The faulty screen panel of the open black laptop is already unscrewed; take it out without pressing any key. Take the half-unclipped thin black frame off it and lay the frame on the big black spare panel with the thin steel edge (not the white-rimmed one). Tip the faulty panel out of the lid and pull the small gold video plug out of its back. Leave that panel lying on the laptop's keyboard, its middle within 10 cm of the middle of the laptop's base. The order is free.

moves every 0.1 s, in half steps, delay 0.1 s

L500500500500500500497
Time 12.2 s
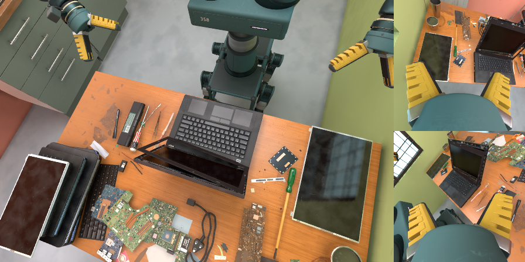C570 R415615357558556442419530449087e428534436 L579622319467566433408492537087e596524405

L491508494503506494500
L476522485507514487493
L461536477510522479500
L453542471509528473490
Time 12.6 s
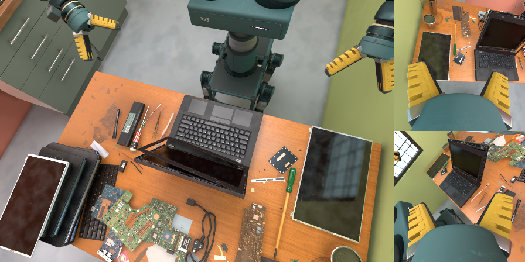C570 R415615357558556441419530449087e428534436 L575626316467572439411498546081e596525399

L447544468507532470500
L441544463505534466494
L433544457501536462500
L424540452495536459493e475532423
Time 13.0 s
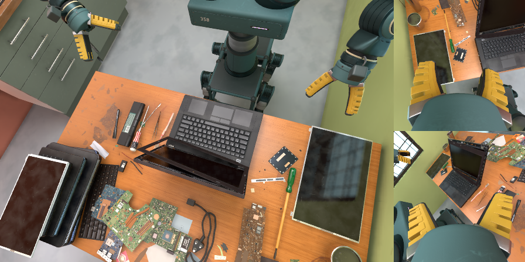C570 R415615357558556441419530449087e428534436 L562636308473582450427517567071e592530383

L416536449491536458500e475536423
L409530445485538458493e463540423
L395524445478540459500e451540424
L383518445473540462493
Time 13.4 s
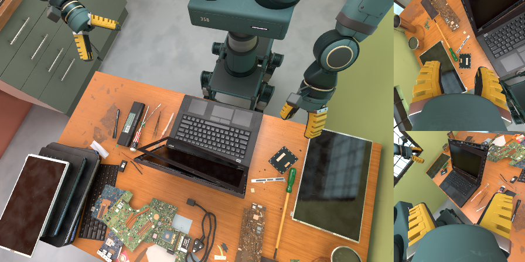C570 R415615356558557441419530449087e428534436 L539643295485583446462546581055e584539366

L371510450468540467500
L364506460466538472493
L355500468461538477500
L354496478462536482494
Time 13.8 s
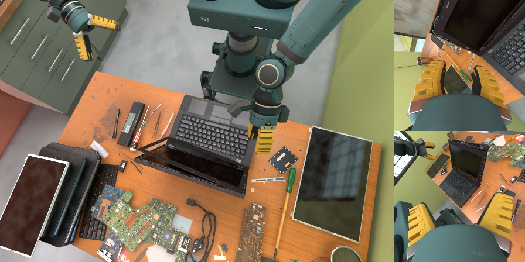C570 R415615357558557441419530449087e428534436 L510645286483570431496570571044e569548354

L356494491463534486500
L363492503465532491496
L371492512467528493500
L387492516472524498500
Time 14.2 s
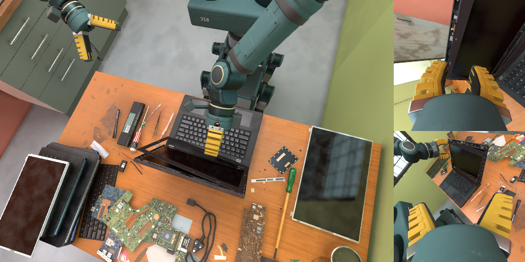C570 R415615357558557441419530449087e428534436 L484643286473555421514583554041e553556348

L421494515479518499500
L469496506
hold
L503500500
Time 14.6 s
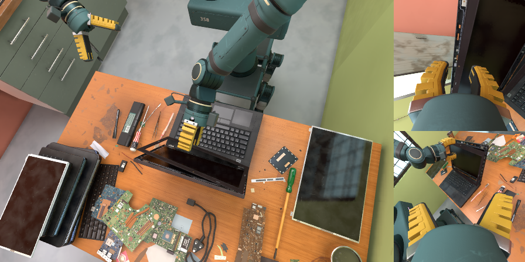C570 R415615357558556441419530449087e428534436 L474642288467548419518588544041e547559347

hold
L499504496500502500500
L497508489500502500497
L491518478
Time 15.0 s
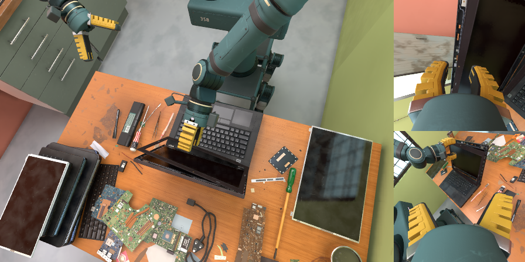C570 R415615357558556441419530449087e428534436 L474643287466548419519588544041e547560347

L484528465
L481534456500500500497
L480534455500500500495
L484526462
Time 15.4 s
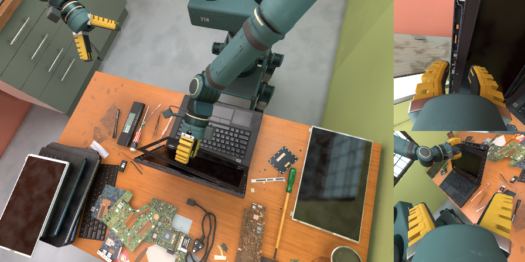C570 R415615357558556441419530449087e428534436 L469651278466548419519588544036e543568343

L487518473500500500497
L493512482
L496510487
L497504492
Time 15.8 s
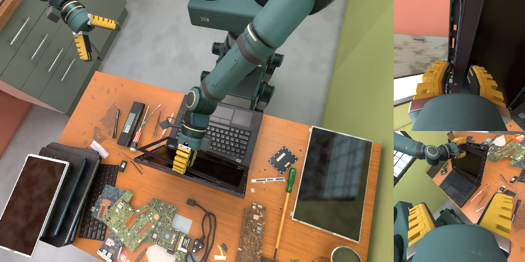C570 R415615357558556441419530449087e428534436 L468653274466548419519588544035e540572342

hold
hold
L499500499500500500465
hold
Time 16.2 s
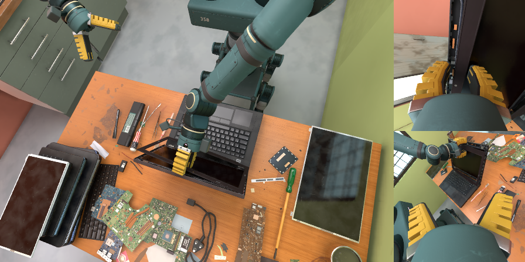C570 R415615357558556441419530449087e428534436 L468653274466548419519588544035e540573342

hold
L500502500
hold
hold
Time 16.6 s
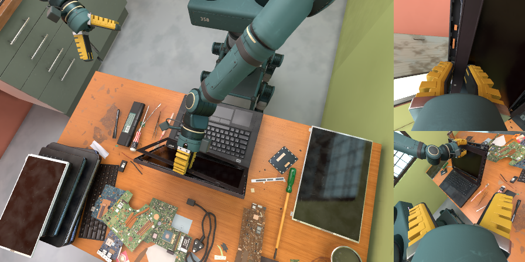C570 R415615357558556441419530449087e428534436 L468653274466548419519588544019e540573342

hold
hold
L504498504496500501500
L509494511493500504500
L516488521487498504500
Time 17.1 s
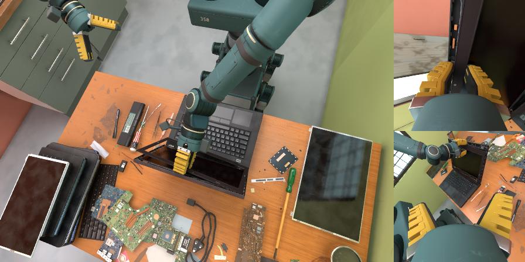C570 R415615357558556442419530449087e428534436 L469653275466546418518589542019e541572341

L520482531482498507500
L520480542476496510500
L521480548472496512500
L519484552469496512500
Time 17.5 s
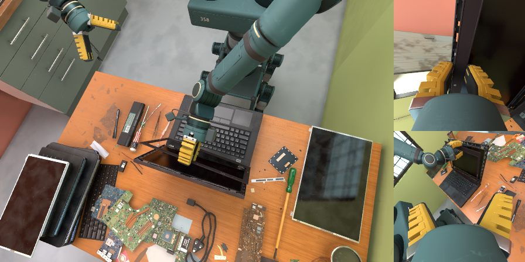C570 R415615357558556442419530449087e428534436 L472649282466532412512595530021e544571341

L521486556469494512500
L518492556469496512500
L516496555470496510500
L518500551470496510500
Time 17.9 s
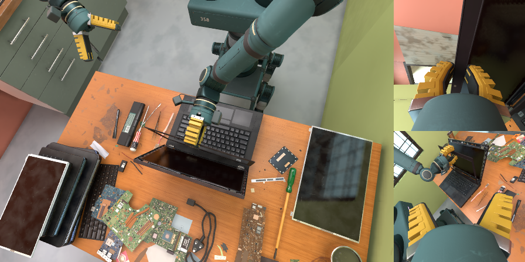C570 R415615357558556442419530449087e428534436 L477647294466509406503600509022e542574341

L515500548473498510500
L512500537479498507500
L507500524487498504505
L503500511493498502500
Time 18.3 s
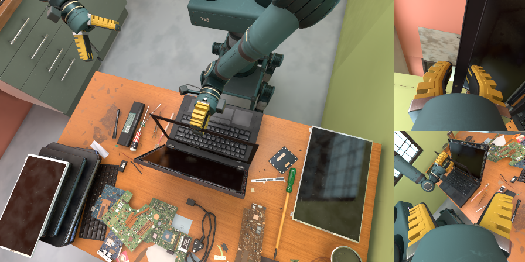C570 R415615357558556441419530449087e428534436 L480646303468491406497600492014e538578340

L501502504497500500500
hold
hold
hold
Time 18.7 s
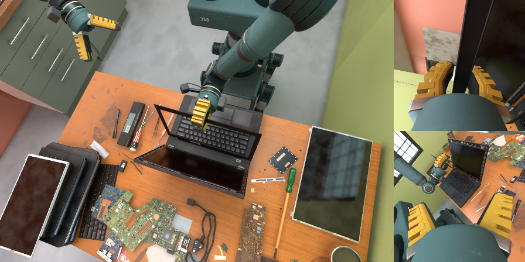C570 R415615357558556441419530449087e428534436 L480647304468490406497599490032e538579340

L499500499503500500500
L497502492514500494500
L497502486525500491468
L496500490520500494500
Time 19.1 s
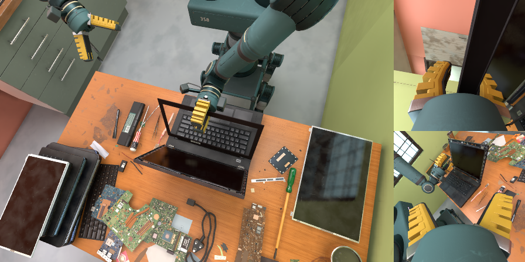C570 R415615357558556441419530449087e428534436 L479647302468497405499600497032e540576340

hold
hold
hold
hold
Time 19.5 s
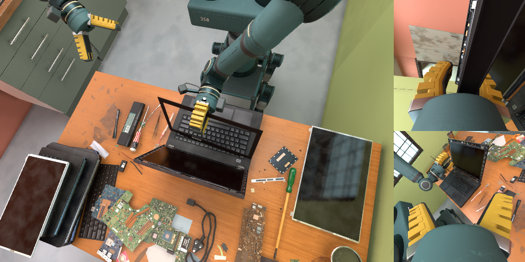C570 R415615357558556441419530449087e428534436 L479647302468503405501600503000e541575340

L500500500501500499500
L501496499510500496500
L500488497520500494500
L500482494532500490500
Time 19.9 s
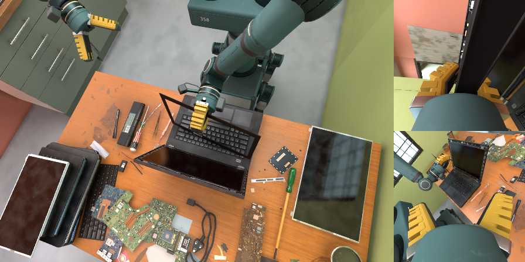C570 R415615356558556442419530449087e428534436 L479646301468511406503599510000e543571341

L501478493539500485500
L501476493544500484500
L501478496542500485500
L500478497537500488500
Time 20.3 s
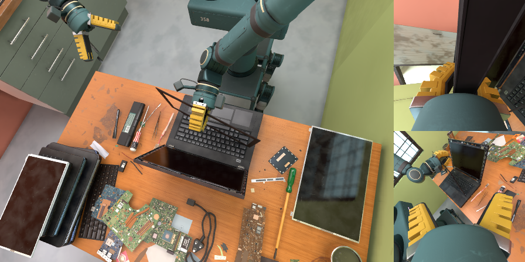C570 R415615357558556441419530449087e428534436 L479642300470537412512593535000e550558347

L499484499528500491500
L499492499515500496500
hold
hold
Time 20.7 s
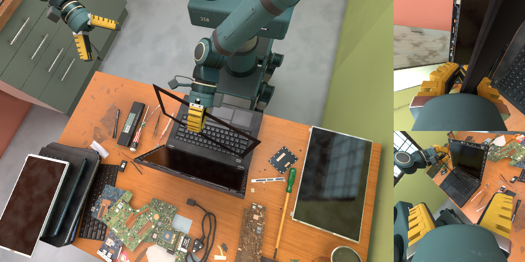C570 R415615357558556441419530449087e428534436 L479639300473553420517585550000e552554350

hold
hold
hold
hold
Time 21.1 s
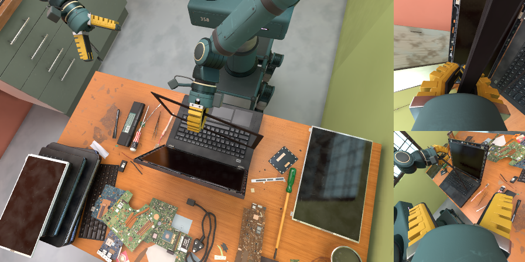C570 R415615357558556441419530449087e428534436 L479639300473553420517585550000e552554350

hold
hold
hold
hold
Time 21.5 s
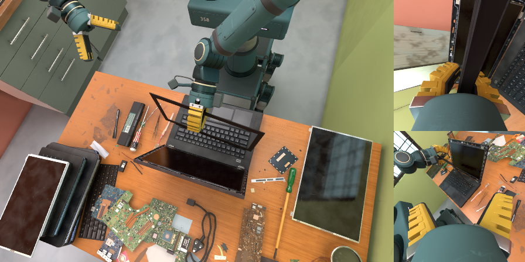C570 R415615357558556441419530449087e428534436 L479639300473553420517585550000e552554350

hold
hold
hold
hold
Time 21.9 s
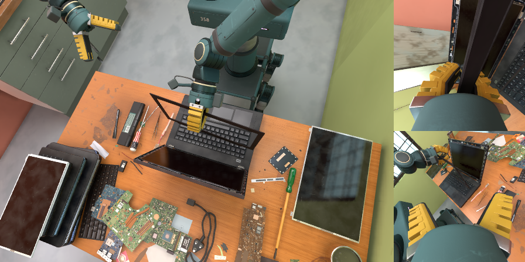C570 R415615357558556441419530449087e428534436 L479639300473553420517585550000e552554350

hold
hold
hold
hold
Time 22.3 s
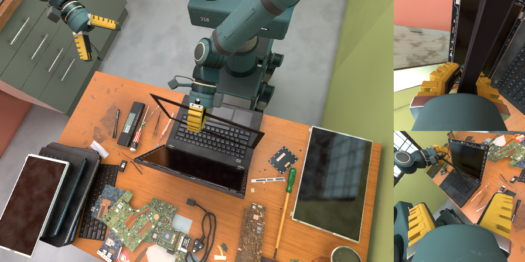C570 R415615357558556441419530449087e428534436 L479639300473553420517585550000e552554350

hold
hold
hold
hold
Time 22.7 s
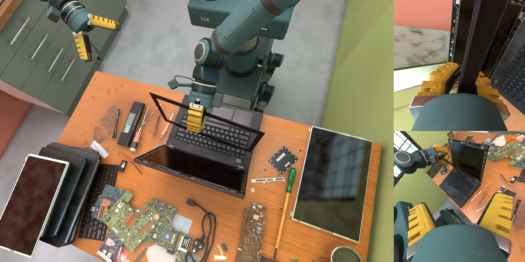C570 R415615357558556441419530449087e428534436 L479639300473553420517585550000e552554350

hold
hold
hold
hold
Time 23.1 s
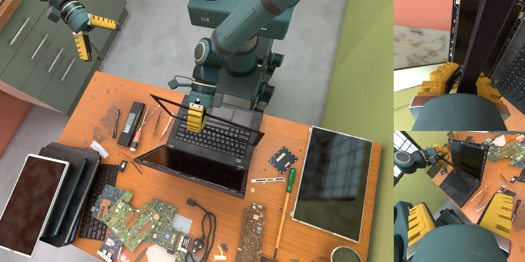C570 R415615357558556441419530449087e428534436 L479639300473553420517585550000e552554350

hold
hold
hold
hold
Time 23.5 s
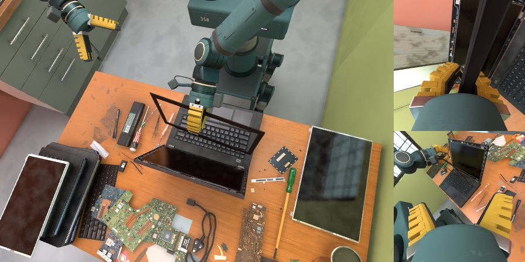C570 R415615357558556441419530449087e428534436 L479639300473553420517585550000e552554350

hold
hold
hold
hold
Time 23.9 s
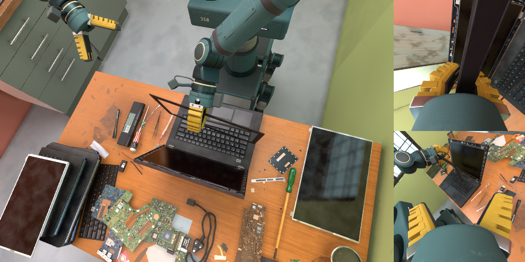C570 R415615357558556441419530449087e428534436 L479639300473553420517585550000e552554350

hold
hold
hold
hold
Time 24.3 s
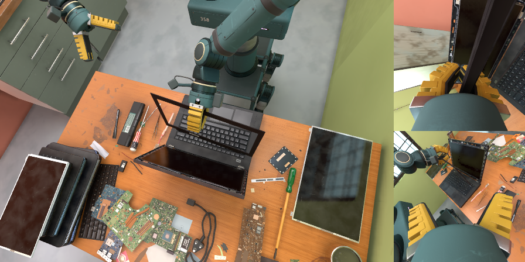C570 R415615357558556441419530449087e428534436 L479639300473553420517585550000e552554350

hold
hold
hold
hold
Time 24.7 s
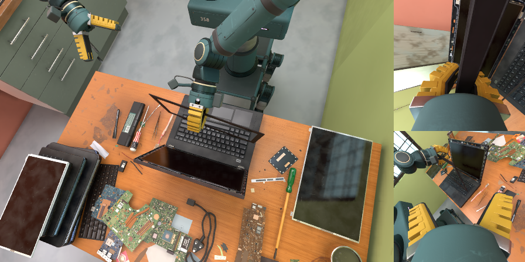C570 R415615357558556441419530449087e428534436 L479639300473553420517585550000e552554350

hold
hold
hold
hold
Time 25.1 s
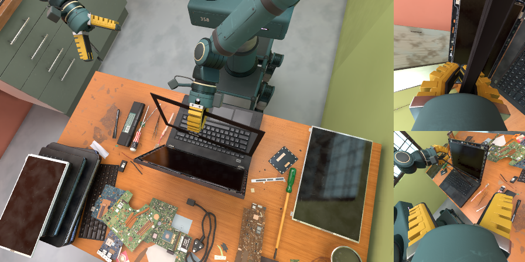C570 R415615357558556441419530449087e428534436 L479639300473553420517585550000e552554350

hold
hold
hold
hold
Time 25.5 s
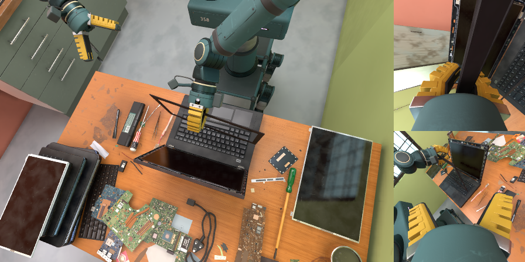C570 R415615357558556441419530449087e428534436 L479639300473553420517585550000e552554350

hold
hold
hold
hold
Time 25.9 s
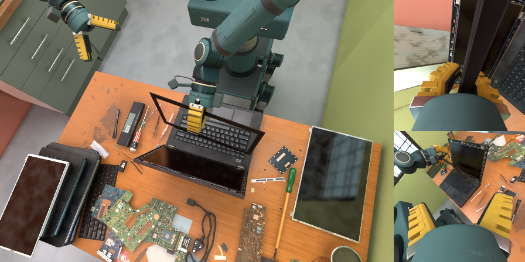C570 R415615357558556441419530449087e428534436 L479639300473553420517585550000e552554350

hold
hold
hold
hold
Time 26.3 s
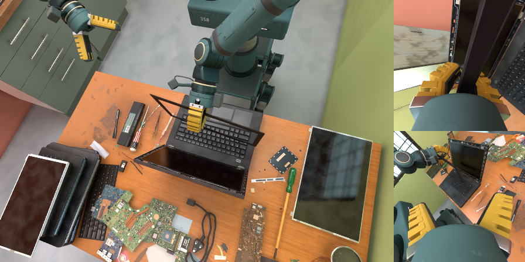C570 R415615357558556441419530449087e428534436 L479639300473553420517585550000e552554350

hold
hold
hold
hold
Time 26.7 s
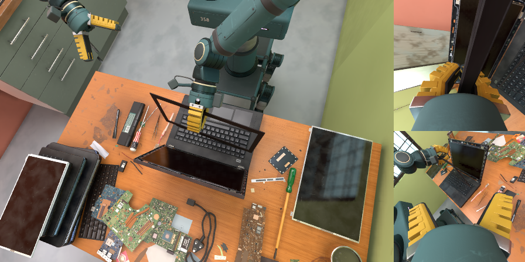C570 R415615357558556441419530449087e428534436 L479639300473553420517585550000e552554350

hold
hold
hold
hold
